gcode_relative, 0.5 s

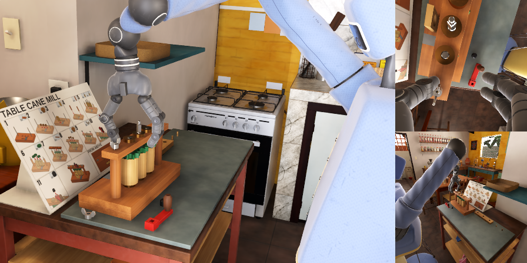R 600 246 216, -10 -4 -99, -93 -36 11, 78, tips 0 -52 177, 15 48 178, -15 48 178. Base. Camera -29 1018 573, 47 -82 -32, -85 -52 6

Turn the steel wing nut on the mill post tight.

G91 G1 X-23.4 Y32.7 Z-0.1 A0.1 B-0.1 C0.0 S74.5
M100 (thumb) 0.0 1.3 0.4
